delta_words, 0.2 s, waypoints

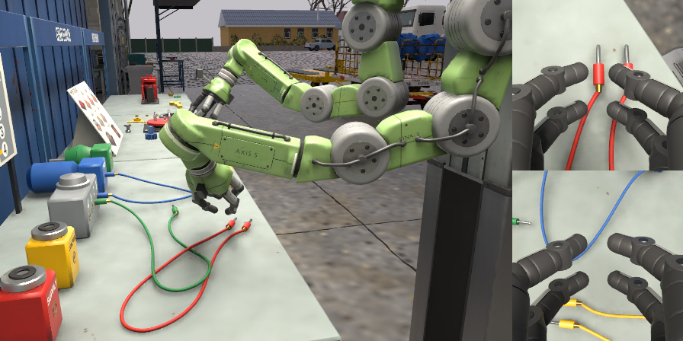R -183 228 1295, -57 77 -29, -45 0 89, 16, tips 18 -16 147, 18 16 146, -18 16 147, -18 -16 147. L -78 348 932, 20 75 63, 96 0 -29, 16, tips 18 16 146, 18 -16 147, -18 -16 147, -18 17 147. Base. Camera 427, 0 28 96, 100 1 0

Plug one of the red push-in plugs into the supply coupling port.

R right 0 close 1t500500500i500500500m500500500r500499500 L right 8 down 26 away 20 cw 3 close 1i500500500m500500501r500500500 B500499500
